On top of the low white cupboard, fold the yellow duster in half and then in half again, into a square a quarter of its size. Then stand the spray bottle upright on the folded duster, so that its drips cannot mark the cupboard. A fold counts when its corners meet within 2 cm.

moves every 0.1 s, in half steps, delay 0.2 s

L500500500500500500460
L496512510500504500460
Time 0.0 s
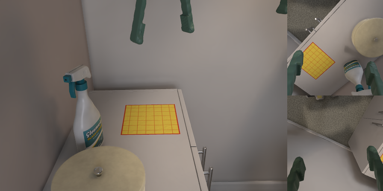C528 R616533446500600500418500443124e683452475 L511533380500600500418500443124e553445319

L489532527502508500460
L480552541502512500460
L472566553502516502460
L471574559502518502460
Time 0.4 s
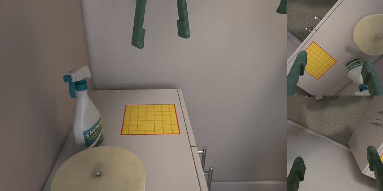C528 R616533446500600500418500443124e683452475 L509539385500600501415501448097e549448323

L471574561504520502460
L471576563506520502460
L471576563506520502466
L471576563504520502500
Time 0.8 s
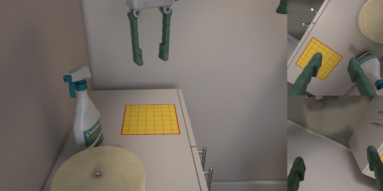C528 R616533446500600500418500443124e683452475 L503555398500600502408501460039e541454335

L471576563504520502500e467548558
L471578563504520502500e465558556
L469578563506520502500
L469576563506520502500e475558557
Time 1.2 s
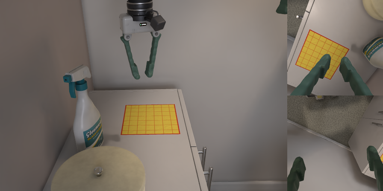C528 R616533447500600500418500443124e683452475 L497572411500600504403501474020e534464349

L471576563504520504500e477564559
L471576563504520504500e483562563
L471576563504520502500e487568563
L471578561504520502500e491572560
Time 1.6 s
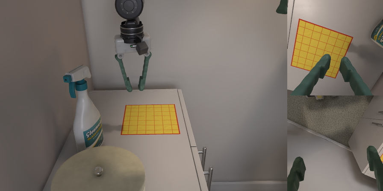C528 R616533446500600500418500443124e683452475 L490589425500600506401501489020e529477364

L473582557504516502500
L476580551504512502500
L482576541
L487564527e497568528
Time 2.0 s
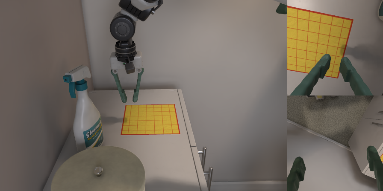C528 R616533446500600500418500443124e683452475 L485606437501600508400501501020e529493378

L493552512e494556510
L496534500e496530500
L500512500e498508498
Le500500496
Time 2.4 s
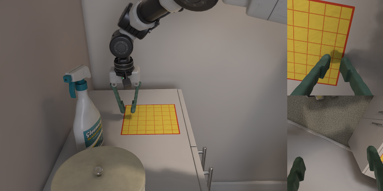C528 R616533446500600500418500443124e683452475 L483618440501600508400501502020e529505383

hold
hold
hold
L500502500
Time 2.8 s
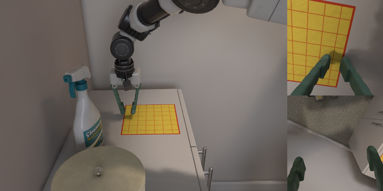C528 R616533446500600500418500443124e683452475 L483618440500600509400500502020e528505382

L500506500
L500510500
L500512500
L500512500
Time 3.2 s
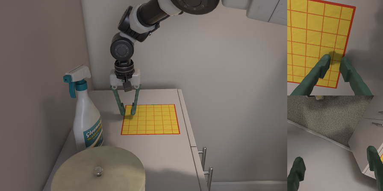C528 R616533446500600500418500443124e683452475 L483619440500600509400500502020e528506382

L500512500
L500512500
L500512500
L500510500
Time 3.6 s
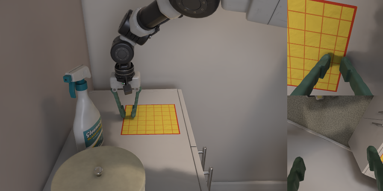C528 R616533446500600500418500443124e683452475 L483622440500600509400500502020e528507383

L500512500e500514496
L500500500e500502498
hold
hold
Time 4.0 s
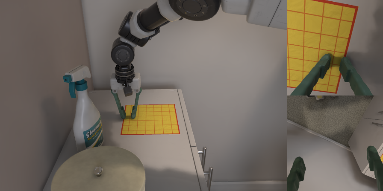C528 R616533446500600500418500443124e683452475 L483622440500600509400500501020e528508383

hold
hold
hold
L500504500
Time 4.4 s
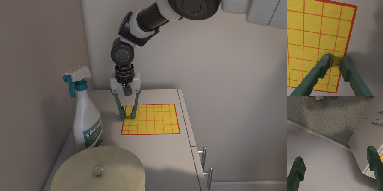C528 R616533446500600500418500443124e683452475 L483622440500600509400500502020e528508383

L500508500500500500490
L500508500500500500490
L500508500500500500490
L498508500500500500491
L498506500500500500495
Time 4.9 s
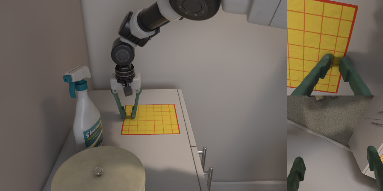C528 R616533446500600500418500443124e683452475 L483622440500600509400500501009e528509383

hold
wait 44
L502502500
L510484500500500502500
L520464499500500506500
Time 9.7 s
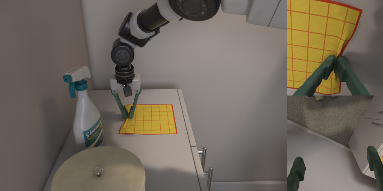C528 R616533446500600500418500443124e683452475 L483623440500600509400500501001e528509383

L530452501500500510500e488454464
L536454498501500512500
L540460498501500512500
L544468500501500514500
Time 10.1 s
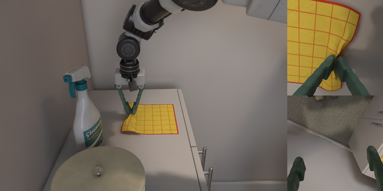C528 R616533446500600500418500443124e683452475 L488615440495599509400494502001e527500376

L548476500499500514500
L552484500499500514500
L554490500499500512500
L548496498500500510500e502492500
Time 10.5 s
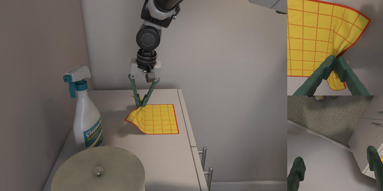C528 R616533446500600500418500443124e683452475 L498609440484598509401484501001e527492372

L528498501500500506500e498504496
L510500500e498506498
hold
hold
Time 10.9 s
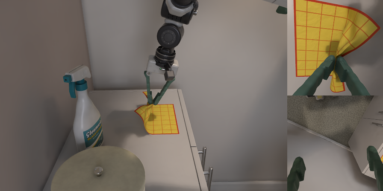C528 R616533446500600500418500443124e683452475 L506608440477597509403477501001e526492371

hold
hold
hold
hold
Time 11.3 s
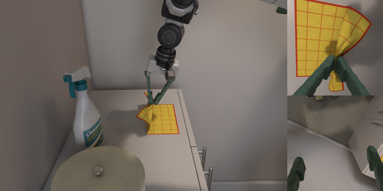C528 R616533446500600500418500443124e683452475 L506608440477597509403477501001e527492371

hold
hold
hold
L520504499500500506500e500506506
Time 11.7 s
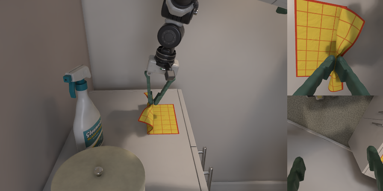C528 R616533446500600500418500443124e683452475 L506608440478597509403477501001e527492371

L538510500501500512500e498518508
L548518500499500516500e499526514
L544522500499500516500e501532522
L536528500501500514500e503530526
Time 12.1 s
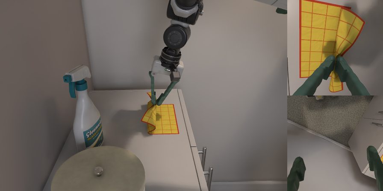C528 R616533446500600500418500443124e683452475 L511609440472596509404472501001e526495373

L526532499500500510522
L512518501500500506500
L504508498
hold
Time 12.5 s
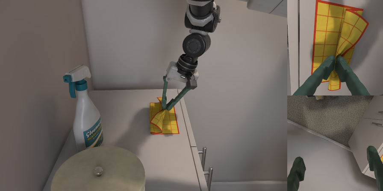C528 R616533446500600500418500443124e683452475 L518615440463593509407463501001e527500378

hold
hold
hold
hold
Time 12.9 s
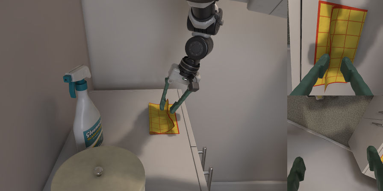C528 R616533446500600500418500443124e683452475 L518615440463592509407463501024e527500378

hold
hold
L506482500
L512464497498506500500
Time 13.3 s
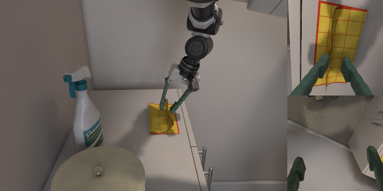C528 R616533446500600500418500443124e683452475 L518615440463592509407463501024e527500378

L512466497494526496500
L506480498488546493500
L494488498486556491500
L488490499486558491500
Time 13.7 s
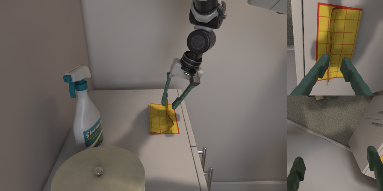C528 R616533446500600500418500443124e683452475 L520610439466593511408464515024e527495374

L486494499486558493500
L488498501486558493540e493498476
L488500501486558491540e495502486
L486502499486558491540e500496496
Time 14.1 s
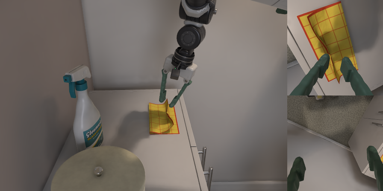C528 R616533446500600500418500443124e683452475 L518608439477596513421474556024e525493368

L484502501488560491540
L486500501486560491540
L486500499486558493540
L486500499486558493540e507502524
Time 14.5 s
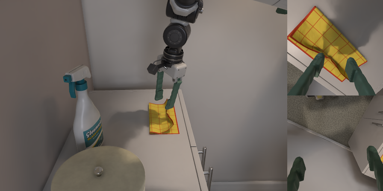C528 R616533446500600500418500443124e683452475 L515608439489599510451486586058e526492369

L484502497486558493540e505514526
L486502499488554493533e507514530
L492500500492534494500e507508524
hold
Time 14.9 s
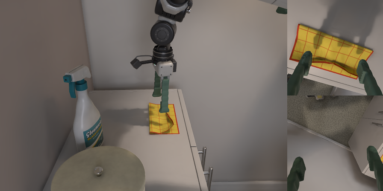C528 R616533446500600500418500443124e683452475 L512608439498600502492498600106e528493375

hold
hold
L494520496
L490538496
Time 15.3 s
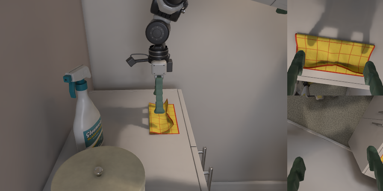C528 R616533446500600500418500443124e683452475 L511608439500600500502500600118e528494377

L494548494500498500500
L506544498
L526528497
L544512498502500502500
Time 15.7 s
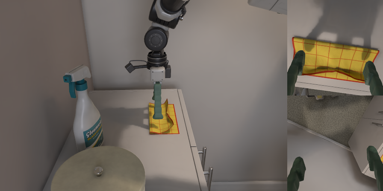C528 R616533446500600500418500443124e683452475 L510616438500600500501500600118e527499378

L552508500
L550514500
L534524500
L516528501
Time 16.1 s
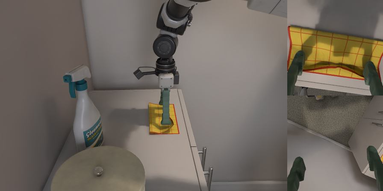C528 R616533446500600500418500443124e683452475 L519619437499600501501499600118e527499377

L506520500
L502508498
L502492498
L498474498500500498490
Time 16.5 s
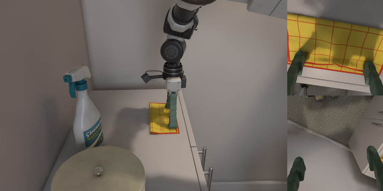C528 R616533446500600500418500443124e683452475 L523623438499600500501500600118e527500378

L490454500500498500490
L480446501500500500490e497474482
L462462500502500500460
L446484498500500500460
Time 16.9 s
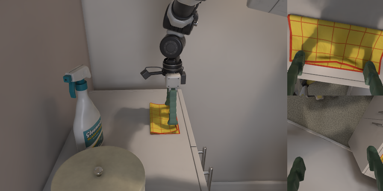C528 R616533446500600500418500443124e683452475 L521616438499600500500500600110e527496376

L442498501500500500460
L454500502500500500460
L474500499500500500460
L492498500500500500460
